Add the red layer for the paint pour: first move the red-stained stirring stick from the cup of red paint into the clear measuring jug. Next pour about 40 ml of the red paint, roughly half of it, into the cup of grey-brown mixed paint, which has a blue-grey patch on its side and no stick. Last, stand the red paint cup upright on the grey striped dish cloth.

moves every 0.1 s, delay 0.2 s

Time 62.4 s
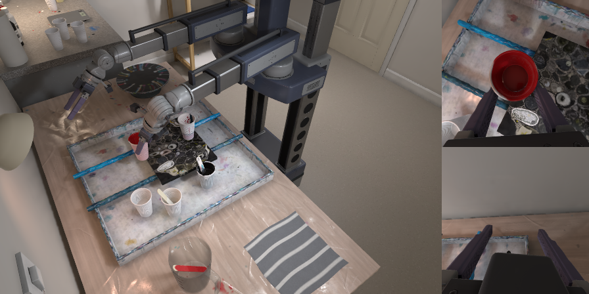C546 R357687473441564451450518585080e413647519 L431703447460589520546501589055e475647449

L506498537495523504500
L505498529494525505500
L504498524493525506500
L505497521493525507500
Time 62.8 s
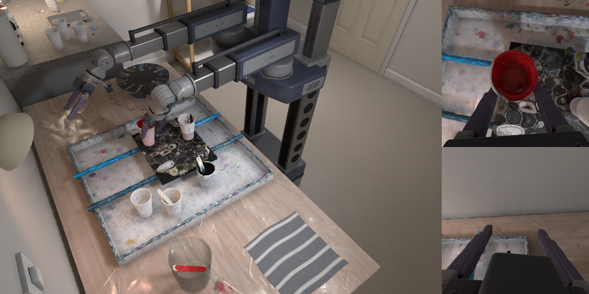C546 R357687473441564451450518585080e413647519 L434703464463589527569507572055e476647462

L506497520494524508500
L507496518494524509500
L507495517495524510500
L508494517496524511500
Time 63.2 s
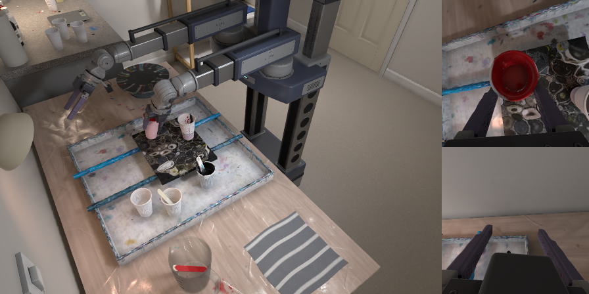C546 R357687473441564451450518585080e413647519 L436702473464588531588521543055e478647468

L509493515496523512500
L510491513497523514500
L511489510498522515500
L513486505499520517500
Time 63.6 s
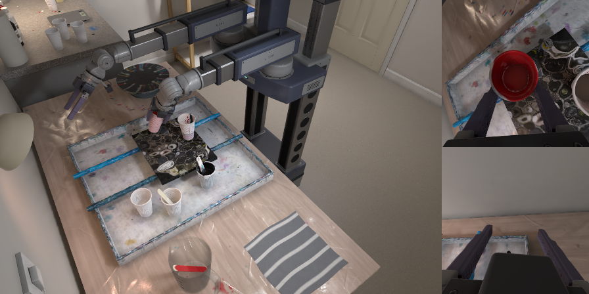C546 R357687473441564451450518585080e413647519 L439700479462585537592537510055e482647471

L514483501500518519500
L515481499501516519500
L515481498501513517500
L511485498501509513500
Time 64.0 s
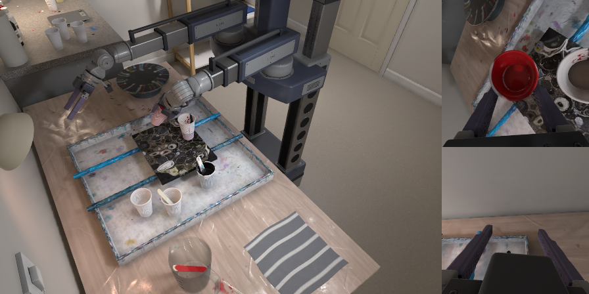C546 R357687473441564451450518585080e413647519 L444694481454575547580558485055e490647469

L507490499501505508500
L504494500
hold
hold
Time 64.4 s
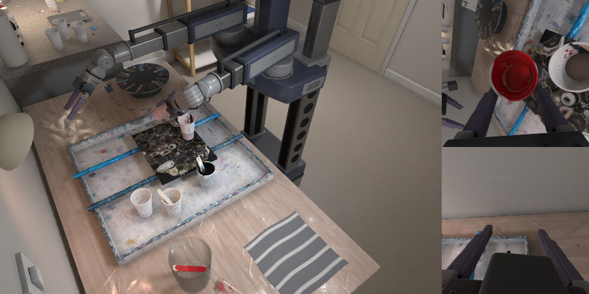C546 R357687473441564451450518585080e413647519 L448689480449567553568570477055e497647465

L500499500500500500500
hold
hold
hold
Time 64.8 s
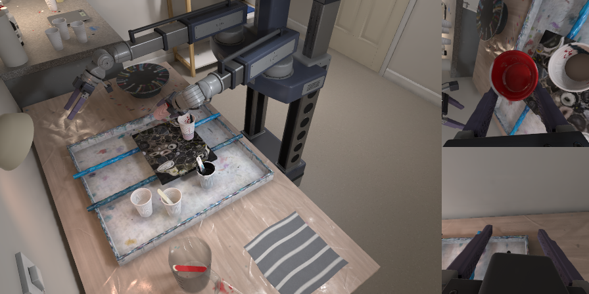C546 R357687473441564451450518585080e413647519 L448689480449567554568570477055e498647465

hold
hold
hold
hold
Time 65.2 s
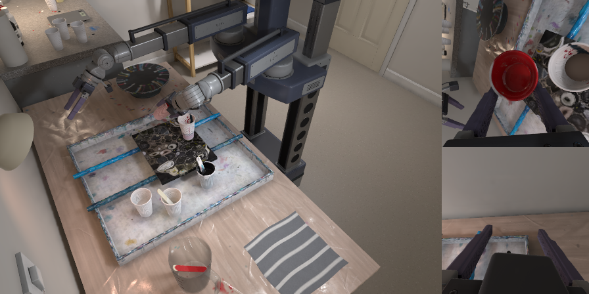C546 R357687473441564451450518585080e413647519 L448689480449567554568570477055e498647465

L500499501500500501500
L503496500500502503500
L506493499500504506500
L511489498499506510500
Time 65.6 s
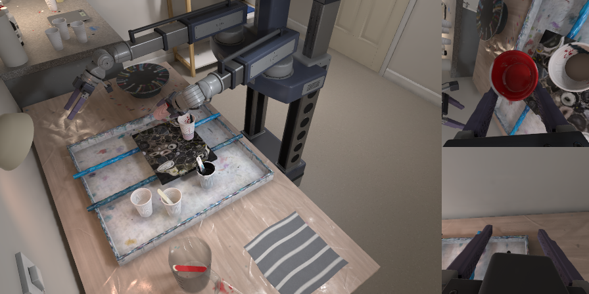C546 R357687473441564451450518585080e413647519 L448689480448567554567571477055e498647465

L514487498498509514500
L513489498494512515500
L510493499491513514500
L505497501489513513500
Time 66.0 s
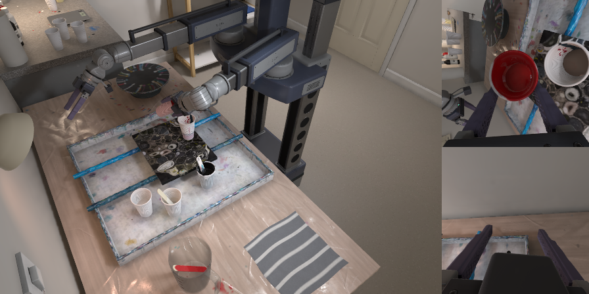C546 R357687473441564451450518585080e413647519 L453685479445560557553579469055e503647463

L502498502488513513500
L501499503488513513500
L501499504488513513500
L501499504488513513500
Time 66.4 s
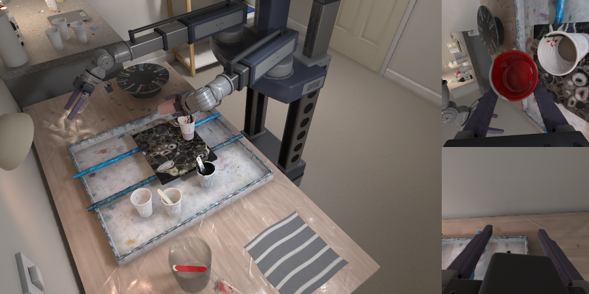C546 R357687473441564451450518585080e413647519 L455684479444559558530580449055e505647462

L502499504488512513500
L502499504489512512500
L502499504489512512500
L502499504490510510500
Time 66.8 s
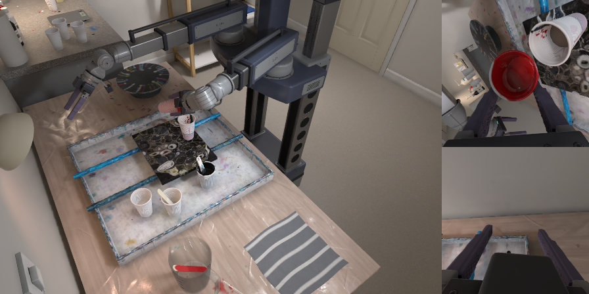C546 R357687473441564451450518585080e413647519 L455684481444559558506573432055e506647464

L502499503492508509500
L501499502495506506500
L501499501497504504500
hold
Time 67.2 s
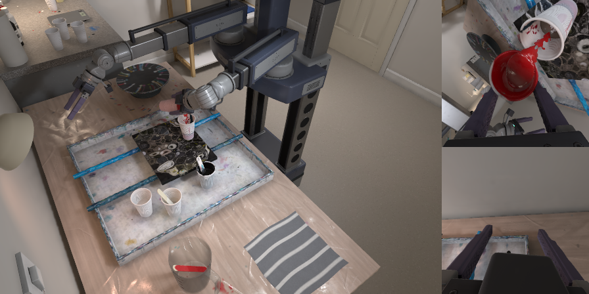C546 R357687473441564451450518585080e413647519 L456684482444559558487563424055e507647465

hold
L500499501500500500500
hold
hold
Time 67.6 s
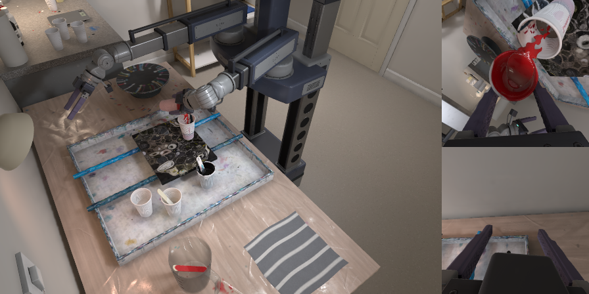C546 R357687473441564451450518585080e413647519 L456684482444559559483561423055e507647465

hold
hold
hold
hold
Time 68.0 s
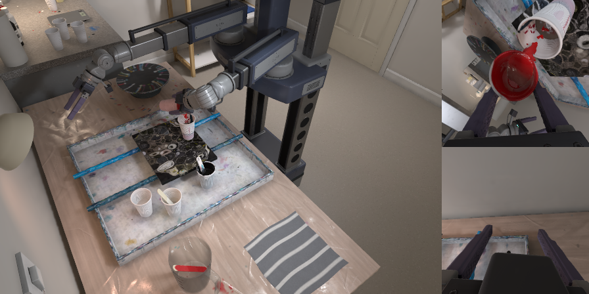C546 R357687473441564451450518585080e413647519 L456684482444559559483561423055e507647465

hold
hold
hold
hold
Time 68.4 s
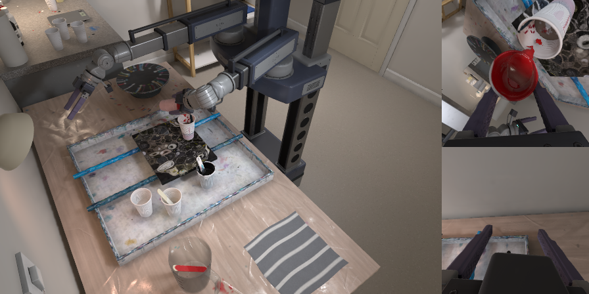C546 R357687473441564451450518585080e413647519 L456684482444559559483561423055e507647465

hold
hold
hold
hold
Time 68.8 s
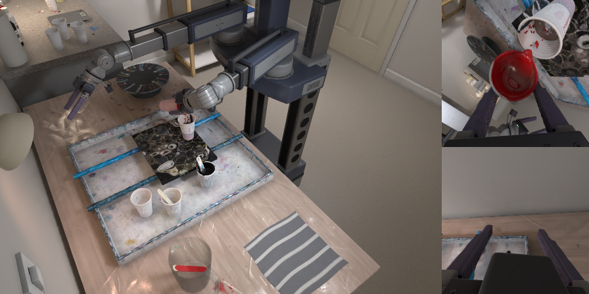C546 R357687473441564451450518585080e413647519 L456684482444559559483561423055e507647465

hold
hold
hold
hold
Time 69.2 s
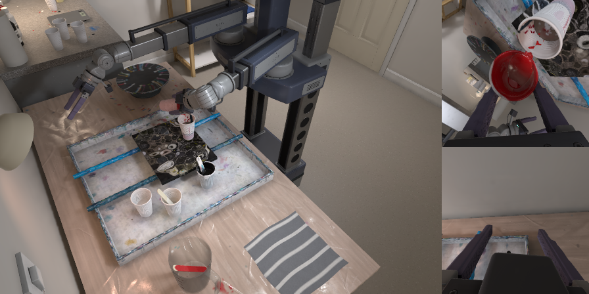C546 R357687473441564451450518585080e413647519 L456684482444559559483561423055e507647465

L500499499504496496500
L499499497508492492500
L498499496512487487500
L498499495516483484500
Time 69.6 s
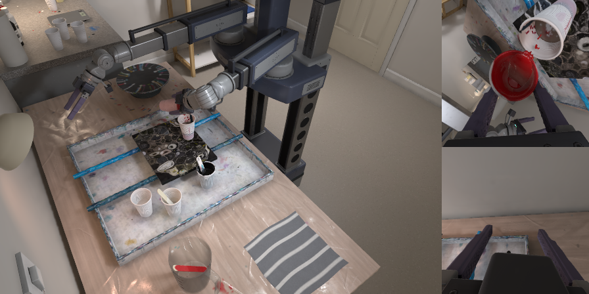C546 R357687473441564451450518585080e413647519 L456684482444559559488564424055e507647465

L498499495517482482500
L498499495518481481500
L498500496518481481500
L497500498517481481500
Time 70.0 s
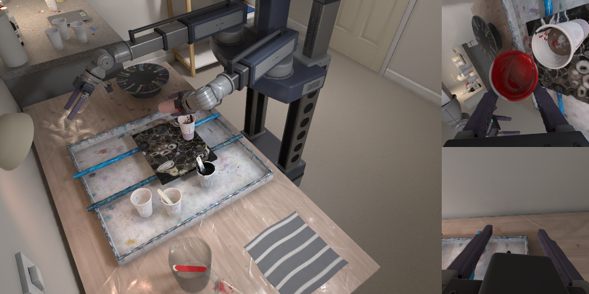C546 R357687473441564451450518585080e413647519 L455684480444559559520578441055e506647463

L492504500514482481500
L487509502511483481500
L486511503506487484500
L489511503502492488500
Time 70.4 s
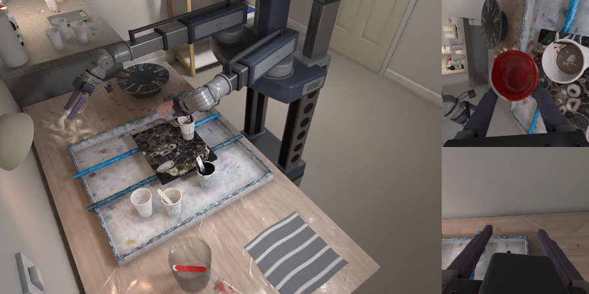C546 R357687473441564451450518585080e413647519 L453685479445561557554578468055e504647462

L495506502500496494500
L498502501
hold
hold
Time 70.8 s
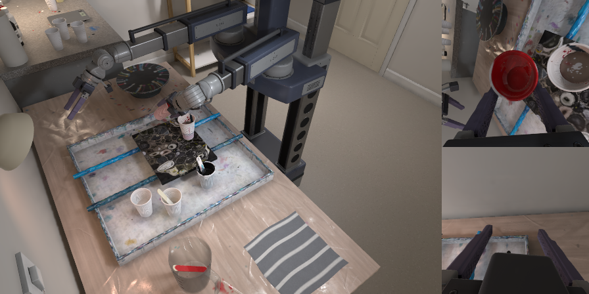C546 R357687473441564451450518585080e413647519 L449689480448567554567570477055e498647465

hold
L501499500
hold
hold
